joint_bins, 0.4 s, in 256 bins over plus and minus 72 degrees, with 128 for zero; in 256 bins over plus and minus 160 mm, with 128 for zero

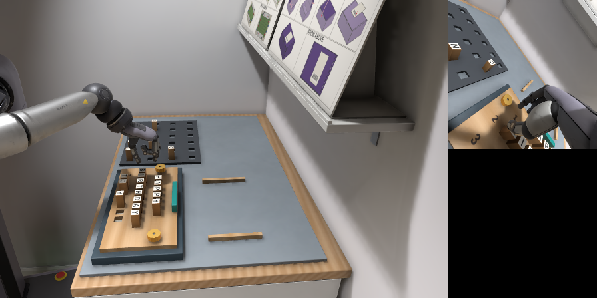R joints 142 85 43 132 -113 -66 54, 437 -238 95, 1 1 -100, 100 -4 1, 16, tips 12 20 104, 13 59 105, 6 37 62, -8 34 55. Torso joints 749. Base. Camera 389 -1061 552, 26 84 -47, 96 -28 3

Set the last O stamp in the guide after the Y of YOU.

120 83 130 117 136 113 197 51 128 128 128 128 128 128 128 128 128 128 128 128 128 128 128 128
